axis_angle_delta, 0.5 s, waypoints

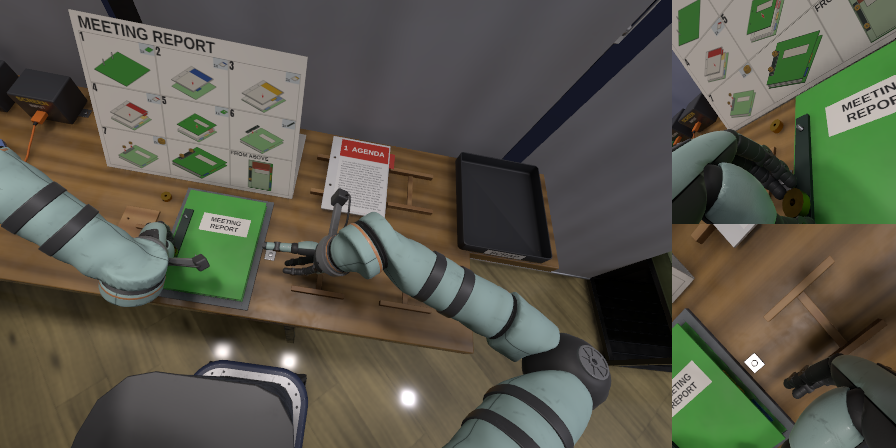R 396 -79 118, 0 94 -34, 0 -34 -94, 81, tips 13 -10 103, 18 89 104, 3 90 105. L 398 136 46, 0 -1 -100, -85 -53 0, 27, tips 13 -19 105, 18 -59 105, 3 -59 106. Base. Camera 212 -136 679, 43 -5 -90, 12 -99 12

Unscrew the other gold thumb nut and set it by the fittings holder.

right position: 0.1 0.0 0.0; rotation: -0.79 0.58 -0.18 0.1; thumb: 0.0 0.0 0.0; index: 0.0 0.0 0.0; middle: 0.0 0.0 0.0
left position: 0.1 0.0 -0.1; rotation: 0.65 0.07 0.75 0.5; gripper: 1.8; thumb: 0.0 -0.6 0.0; index: 0.0 0.4 0.0; middle: 0.0 0.6 0.0
base: 0.0 0.0 0.0
